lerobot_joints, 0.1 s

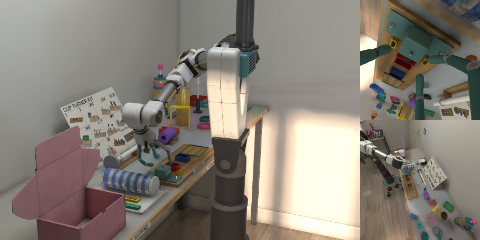R joints 70 49 -110 127 58 -106 91, 376 -321 92, -6 -57 -82, 100 -9 -1, 59, tips 0 -63 199, 20 11 200, -20 11 199. Torso joints 480. Base. Camera -334 1516 869, 30 -91 -30, -95 -32 0
{"j1.pos": 70.1, "j2.pos": 49.1, "j3.pos": -110.5, "j4.pos": 126.7, "j5.pos": 57.6, "j6.pos": -106.4, "j7.pos": 91.0, "grip.pos": 34, "thumb_x.pos": 0.0, "thumb_y.pos": -63.0, "thumb_z.pos": 199.3, "index_x.pos": 19.7, "index_y.pos": 11.2, "index_z.pos": 199.5, "middle_x.pos": -19.6, "middle_y.pos": 10.9, "middle_z.pos": 199.2, "t1.pos": 479.7, "forward.pos": 0.0, "left.pos": 0.0, "turn_left.pos": 0.0}

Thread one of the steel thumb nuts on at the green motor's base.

{"j1.pos": 73.7, "j2.pos": 48.9, "j3.pos": -112.5, "j4.pos": 128.3, "j5.pos": 60.4, "j6.pos": -106.5, "j7.pos": 92.3, "grip.pos": 34, "thumb_x.pos": 0.0, "thumb_y.pos": -63.2, "thumb_z.pos": 199.9, "index_x.pos": 20.1, "index_y.pos": 11.6, "index_z.pos": 199.2, "middle_x.pos": -20.3, "middle_y.pos": 11.5, "middle_z.pos": 199.4, "t1.pos": 479.8, "forward.pos": 0.0, "left.pos": 0.0, "turn_left.pos": 0.0}
